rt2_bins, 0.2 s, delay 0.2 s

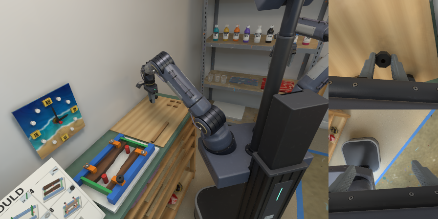R 312 -317 1135, 0 0 -100, 0 -100 0, 110. L 535 415 915, 0 0 -100, 92 39 0, 29. Base. Camera -590 507 1591, 82 -12 -56, -20 -98 -7

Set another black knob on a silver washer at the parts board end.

0 128 128 128 128 128 128 0 91 136 133 128 129 151 255 128 128 128
